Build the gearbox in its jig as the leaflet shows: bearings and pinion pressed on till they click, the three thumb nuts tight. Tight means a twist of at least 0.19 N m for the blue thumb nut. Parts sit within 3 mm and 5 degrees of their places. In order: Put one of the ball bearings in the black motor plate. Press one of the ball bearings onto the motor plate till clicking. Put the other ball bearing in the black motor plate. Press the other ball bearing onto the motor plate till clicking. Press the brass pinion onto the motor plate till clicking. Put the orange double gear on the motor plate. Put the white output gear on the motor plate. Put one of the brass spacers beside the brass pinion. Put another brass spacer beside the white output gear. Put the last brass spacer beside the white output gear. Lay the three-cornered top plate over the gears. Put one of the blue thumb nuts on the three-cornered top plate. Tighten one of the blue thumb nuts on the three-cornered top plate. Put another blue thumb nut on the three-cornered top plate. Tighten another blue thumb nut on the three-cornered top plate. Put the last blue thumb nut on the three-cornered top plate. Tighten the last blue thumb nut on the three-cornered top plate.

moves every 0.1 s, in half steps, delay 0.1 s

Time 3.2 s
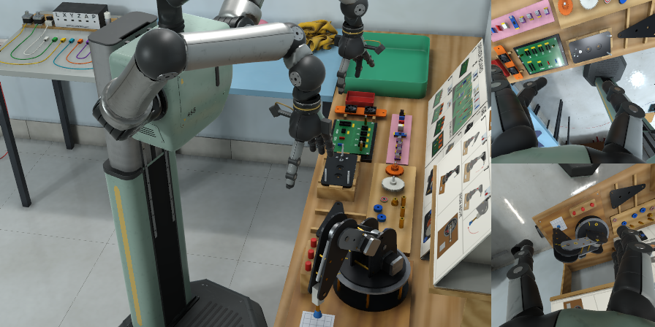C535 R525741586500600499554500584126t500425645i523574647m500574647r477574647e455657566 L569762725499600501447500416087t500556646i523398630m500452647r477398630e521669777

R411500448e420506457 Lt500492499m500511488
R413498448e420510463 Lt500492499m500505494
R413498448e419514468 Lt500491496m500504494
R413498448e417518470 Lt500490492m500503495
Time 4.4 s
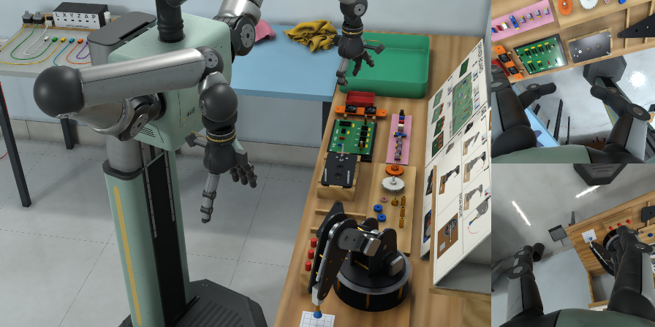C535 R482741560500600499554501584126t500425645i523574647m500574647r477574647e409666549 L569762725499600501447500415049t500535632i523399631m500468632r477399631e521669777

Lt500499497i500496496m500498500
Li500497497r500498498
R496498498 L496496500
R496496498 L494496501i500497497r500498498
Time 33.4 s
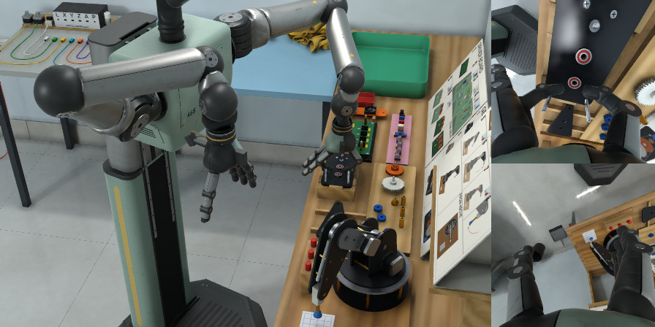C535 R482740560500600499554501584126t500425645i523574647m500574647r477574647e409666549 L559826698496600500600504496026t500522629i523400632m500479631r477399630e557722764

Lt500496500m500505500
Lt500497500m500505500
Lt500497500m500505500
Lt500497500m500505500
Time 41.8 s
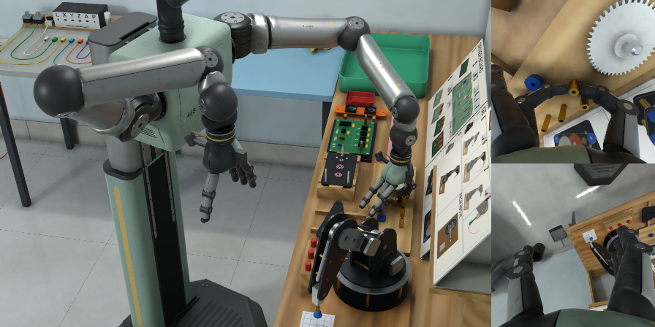C535 R482740560500600499554501584126t500425645i523574647m500574647r477574647e409666549 L598837672497600498588504547015t500519628i523400631m500486630r477399630e569727730

Lt500495498i500505504m500508496r500506504
L498494500m500509496
L498484500t500494497i500503502m500510495r500503502
L498462500t500493497i500503502m500511495r500503502
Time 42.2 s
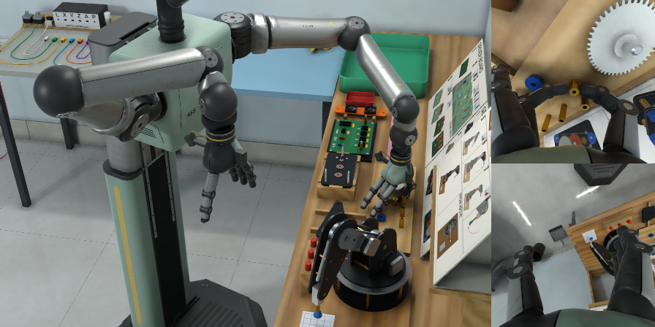C535 R482740560500600499554501584126t500425645i523574647m500574647r477574647e409666549 L598837672497600498588504547014t500519629i523405635m500487631r477405635e569727730

L498434502i500503502m500512494
L498406502t500492496i500503502m500513493r500504503
L498384500e497444514
L484396518500510502500t500490495i500503502m500514492r500503502e493430527
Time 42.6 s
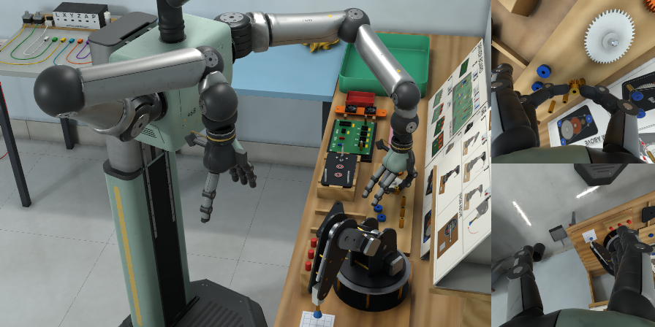C535 R482740560500600499554501584126t500425645i523574647m500574647r477574647e409666549 L598823672497600498588504547014t500519629i523408638m500487631r477408637e569721734

L459434552500524502500e483450554
L439476580500534500500i500503502m500516490r500503502e474482581
L431512595500540500500t500489494r500503502
L427530601500542500500
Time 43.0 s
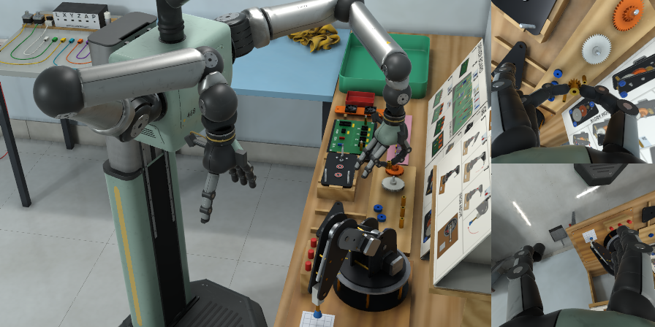C535 R481740560500600499554501584126t500425645i523574647m500574647r477574647e409666549 L589809685497600498596504528014t500518629i523412640m500487631r477411639e563712752

L427534599500542500500t500488493i500502501m500518489r500503502
L427534597502542500500i500503501m500519488
L427532597502542500500
L438526582500536500500t500487492i500502501m500520487r500502501
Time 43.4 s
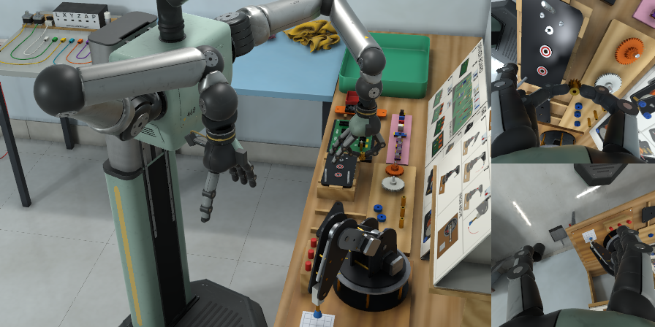C535 R482740560500600499554501584126t500425645i523574647m500574647r477574647e409666549 L575816704496600500600504500014t500518630i523414641m500487631r477414641e554716768

L452520563500526500500t500486492i500502501r500503501
L471512537500516500500t500486491i500502502m500521486
L487504515t500485491i500503502m500522485r500503501
L496500502
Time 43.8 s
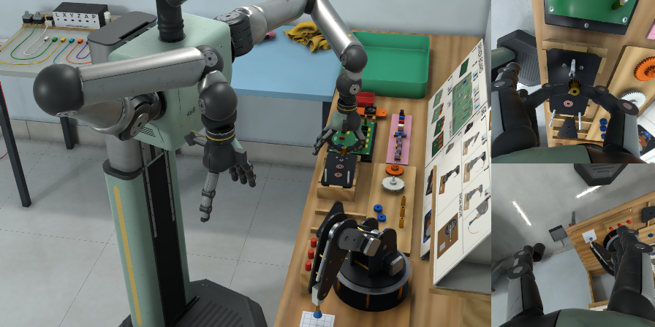C535 R481740560500600499554501584126t500425645i523574647m500574647r477574647e409666549 L564820718496600500598504479014t500518630i523416642m500487631r477417642e543720780

Lt500484490i500503501m500523484r500502501
hold
Lt500484489i500503501m500524483r500503502
hold
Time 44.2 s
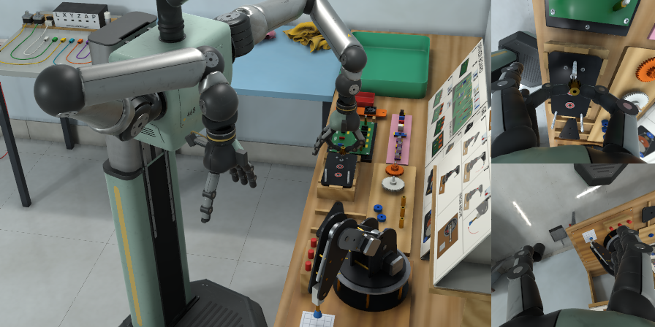C535 R482740560500600499554501584126t500425645i523574647m500574647r477574647e409666549 L564821718496600500598504479014t500518630i523420644m500487631r477419643e543720781

hold
hold
L496504500
L494508501
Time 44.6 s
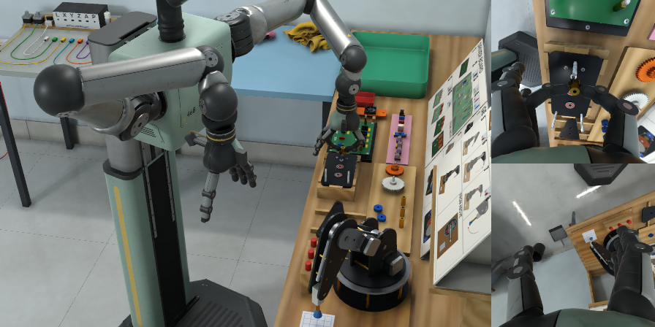C535 R482740560500600499554501584126t500425645i523574647m500574647r477574647e409666549 L564821718496600500598504479014t500518630i523421644m500487631r477421645e543720781

L496506500
L498504500
L498504500
L498504500
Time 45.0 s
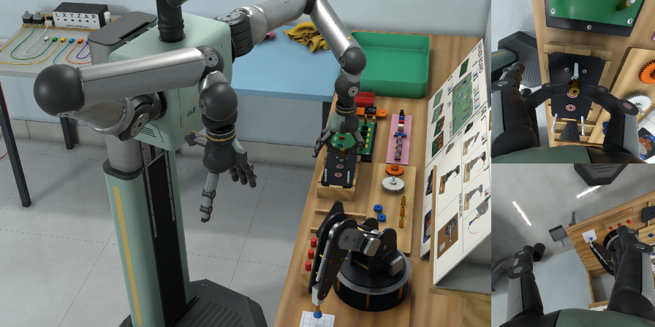C535 R482740560500600499554501584126t500425645i523574647m500574647r477574647e409666549 L564822718496600500598504479014t500518630i523421644m500487631r477422645e543721780

L498504500
L498506500
hold
hold
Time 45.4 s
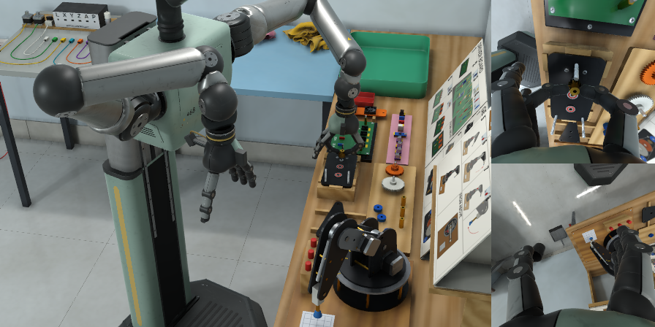C535 R482740560500600499554501584126t500425645i523574647m500574647r477574647e409666549 L564824718496600501598504479014t500518630i523421644m500487631r477422645e543721780

hold
hold
hold
L498510500
L498518500
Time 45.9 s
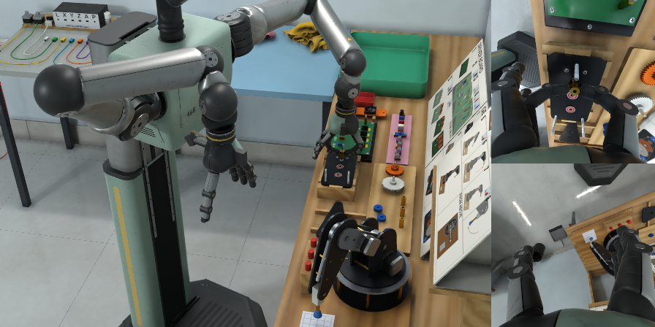C535 R482740560500600499554501584126t500425645i523574647m500574647r477574647e409666549 L564824718496600500598504479014t500518630i523421644m500487631r477422645e544721780

L498518500
L498512500
L498510500
L498514500
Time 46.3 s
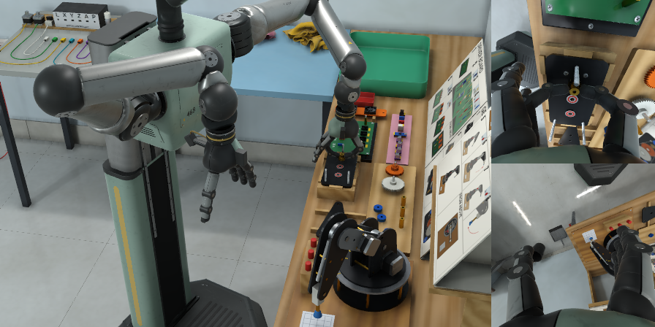C535 R482740560500600499554501584126t500425645i523574647m500574647r477574647e409666549 L564827718496600500598504479014t500518629i523421644m500487631r477422645e544721779

L498516500
L498516500
hold
hold
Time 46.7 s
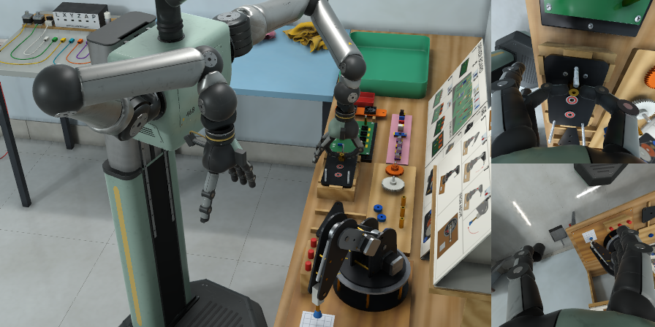C535 R481740560500600499554501584126t500425645i523574647m500574647r477574647e409666549 L564827718496600500598504479015t500518628i523421644m500486630r477422645e545721779

L496506502
L496498502
L496494500
L496490500
hold
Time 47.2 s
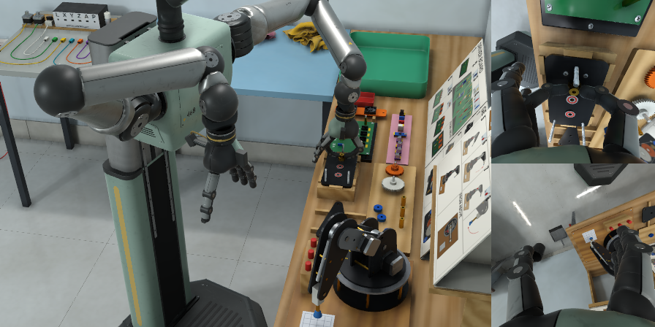C535 R482740560500600499554501584126t500425645i523574647m500574647r477574647e409666549 L564827718496600501598504479014t500518629i523421644m500486631r477422645e544721779

hold
hold
hold
hold
L500496500500498500500t500488493m500518488
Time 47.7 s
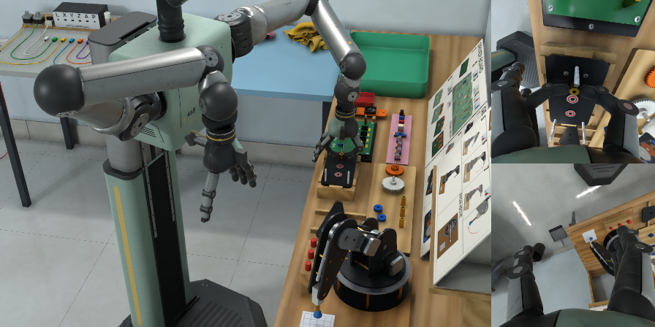C535 R482740560500600499554501584126t500425645i523574647m500574647r477574647e409666549 L563826718496600500598504479014t500518629i523421644m500487631r477422645e544721779

Lt500496498m500506497
Lt500501500m500499500
L498496500500502498500
Lt500502500
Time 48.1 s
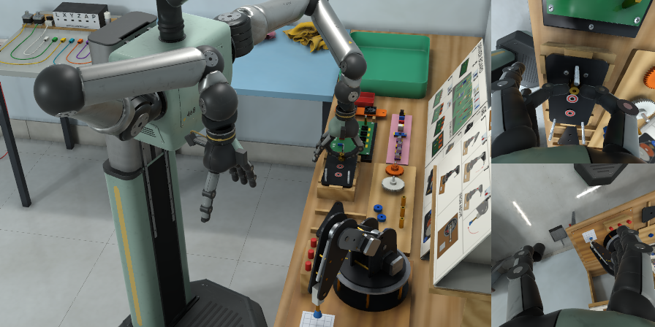C535 R482740560500600499554501584126t500425645i523574647m500574647r477574647e409666549 L564826718496600500598504480014t500518629i523421644m500487632r477422645e544721779

Lt500503500i500494497m500496500r500494497
Lt500505500i500488493m500493500r500486492
Lt500507500i500486492m500491499r500484491
Lt500505500i500487492r500485490
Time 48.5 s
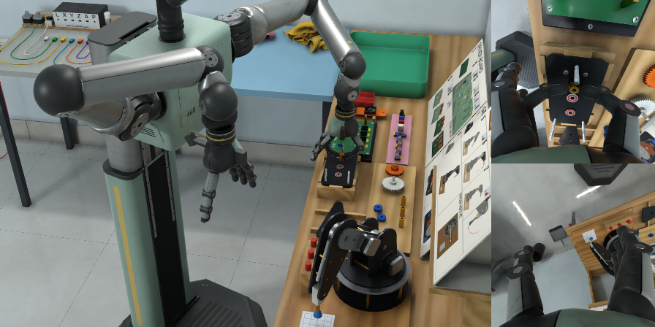C535 R482740560500600499554501584126t500425645i523574647m500574647r477574647e409666549 L564826718496600500598504479022t500522629i523414641m500482631r477413641e544721780

Lt500503500i500491494r500489491
Lt500498500i500492494m500501500r500495496
L498486500t500501500i500493495m500498500r500494495
L498468500t500502500r500494495
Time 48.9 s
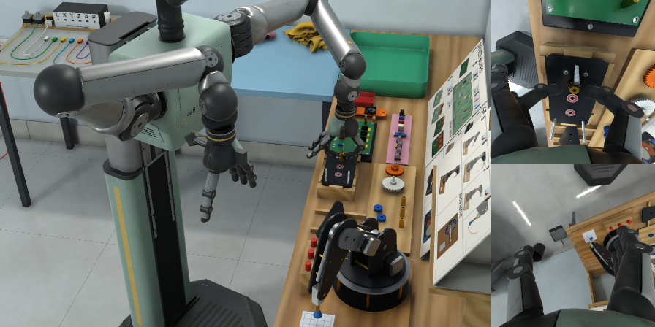C535 R482740560500600499554501584126t500425645i523574647m500574647r477574647e409666549 L564826718496600500598504479029t500525629i523402633m500478630r477403634e544721780

L514458499500492500500i500497497
L538458494500480502500i500499499
L575478489500464502500m500499500
Re500500500 L609508485500448500500e549486447
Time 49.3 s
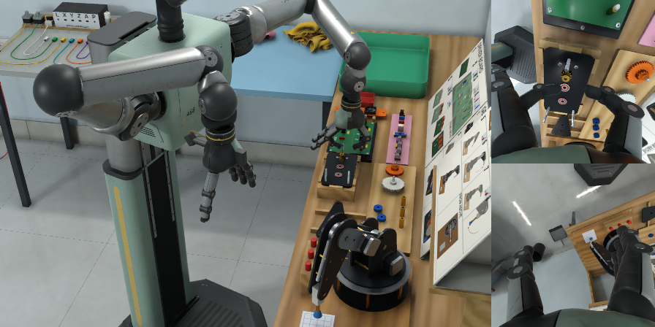C535 R481740560500600499554501584126t500425645i523574647m500574647r477574647e409666549 L570818717496600500599504490034t500526629i523400631m500475631r477398630e544720780

L627526484502438500500i500497497
L627526486502438500500
L603522488500448500500
L572516493500464498500
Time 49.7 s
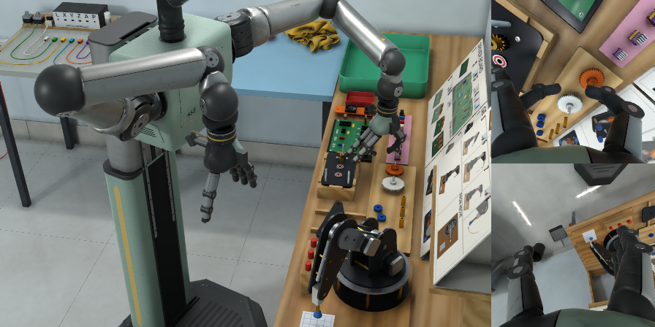C535 R482740560500600499554501584126t500425645i523574647m500574647r477574647e409666549 L597823714495600499594505534034t500527629i523400631m500475631r477398629e555718767

L540508496500480498500
L512502499500492498500i500496497
L500498500
Li500498498
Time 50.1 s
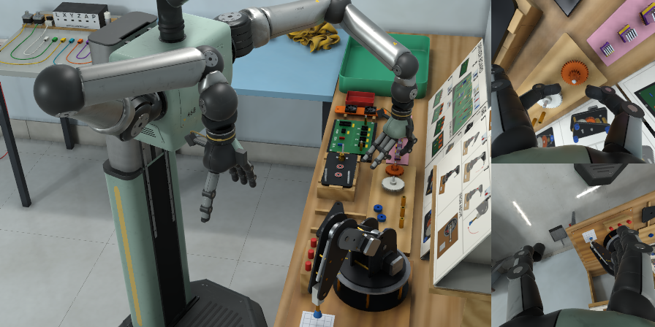C535 R482740560500600499554501584126t500425645i523574647m500574647r477574647e409666549 L605825713496600498588504546035t500527629i523398630m500475631r477398629e559719760

hold
hold
L498514498
L498532496
L498540496
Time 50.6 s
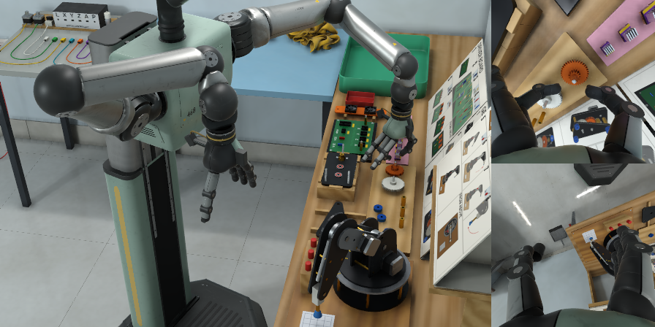C535 R482740560500600499554501584126t500425645i523574647m500574647r477574647e409666549 L605827713496600498589504546035t500527629i523397629m500475631r477398629e560721759

L498536498498500500500
L496524500
L498510500
hold
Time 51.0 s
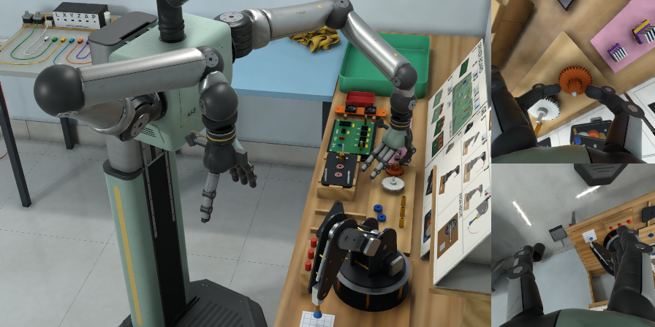C535 R482740560500600499554501584126t500425645i523574647m500574647r477574647e409666549 L604834713496600498589505546035t500527629i523397629m500475631r477398629e561723758

L498498500
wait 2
Lt500496500m500503500
Lt500495500m500505500
hold
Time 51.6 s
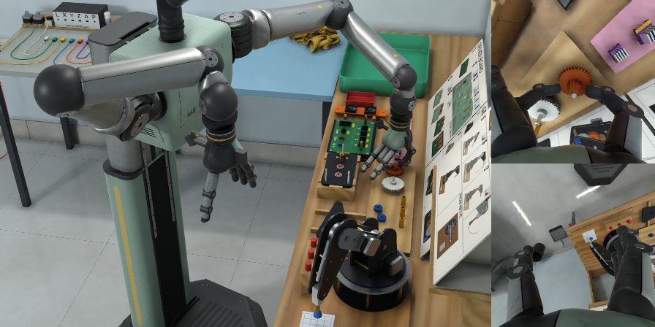C535 R482740560500600499554501584126t500425645i523574647m500574647r477574647e409666549 L605835713496600498589505546032t500526629i523397629m500476631r477398629e561723757

Lt500496500m500505500
Lm500505500
Lm500505500
Lt500497500m500505500
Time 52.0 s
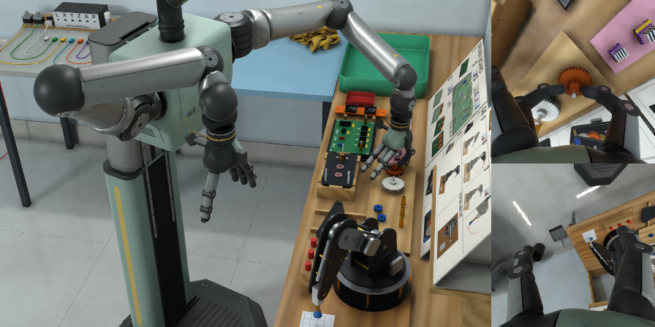C535 R482740560500600499554501584126t500425645i523574647m500574647r477574647e409666549 L605834713496600498589505546022t500522629i523397629m500482631r477398629e561723757

Lt500496500m500505500
Lt500501500m500501500
Lt500498498i500502502m500505497r500501501
Li500504503r500502502
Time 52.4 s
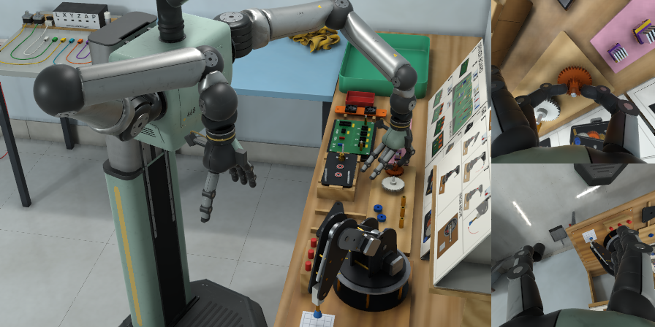C535 R482740560500600499554501584126t500425645i523574647m500574647r477574647e409666549 L605834713496600498589505546019t500521630i523397629m500484631r477398629e561723757

Lt500496498i500505504m500506497r500503502
hold
Li500503502r500501501
Li500502502r500503502
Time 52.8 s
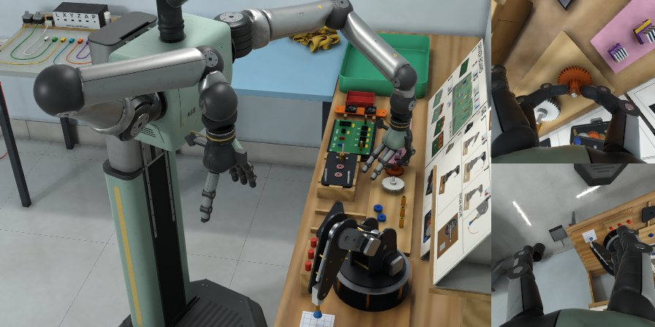C535 R482740560500600499554501584126t500425645i523574647m500574647r477574647e409666549 L605834713496600498589505546018t500520629i523402633m500485630r477401632e561723757

L498496500
L498492500
L498486500
L498478500t500495498i500501501m500507497r500501501
L490464499500502500500
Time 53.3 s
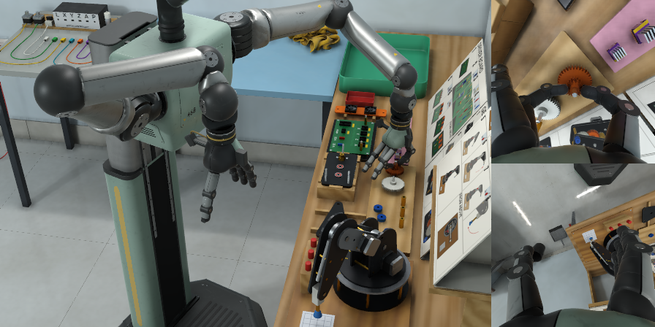C535 R482740560500600499554501584126t500425645i523574647m500574647r477574647e409666549 L605833713496600498589505546018t500520629i523404634m500485630r477404634e560723758

L476448498500508500500t500494497m500509496r500503502e492474519
L447446497500520500500i500500499m500510495r500503502
L411458492500534500500
L389468493500544500500t500492496i500500499m500512494r500502502
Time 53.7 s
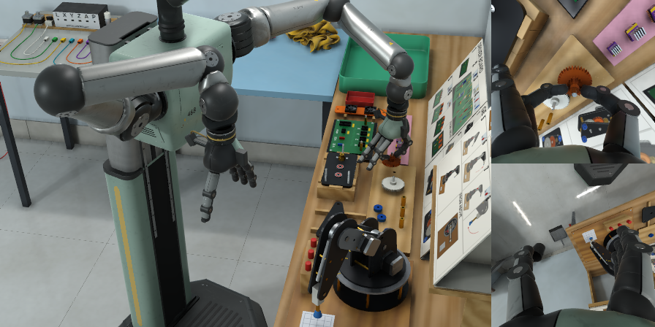C535 R482740560500600499554501584126t500425645i523574647m500574647r477574647e409666549 L599824712496600498592505539018t500520629i523404635m500485631r477407636e557718763

L383472493500546500500i500505503r500503502
L387474493500546502500t500491496i500504503m500513493r500503502
L387478491500546502500
L411494493500536502500t500490495i500503502m500515492r500502501
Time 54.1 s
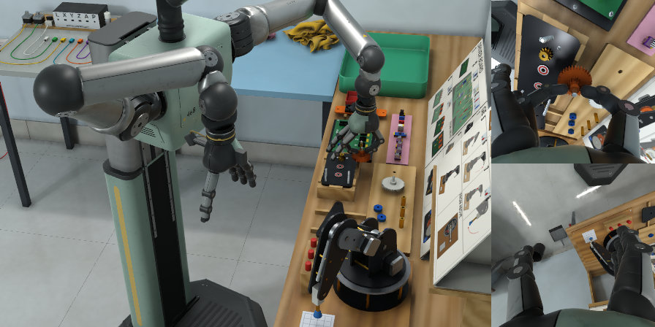C535 R482740560500600499554501584126t500425645i523574647m500574647r477574647e409666549 L574817711495600499600505506017t500520629i523408637m500485631r477409638e550718773

L447518497500520502500i500504503r500502501
L478526498500508502500i500504503m500516491r500503502
L492514499t500489494i500504502m500517490
hold
